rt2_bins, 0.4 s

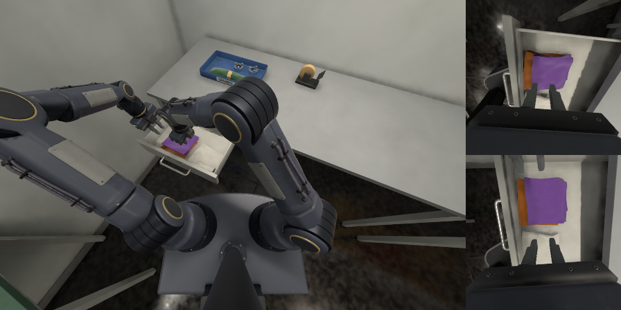R 422 212 888, 18 11 -98, 90 -42 11, 24. L 476 347 887, 3 -20 -98, 90 -42 11, 24. Base. Head 0 63. Camera 36 2 1487, 45 0 -89, 0 -100 0

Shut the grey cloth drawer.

0 128 125 132 128 129 128 199 128 127 132 128 130 128 200 128 128 128 128 128
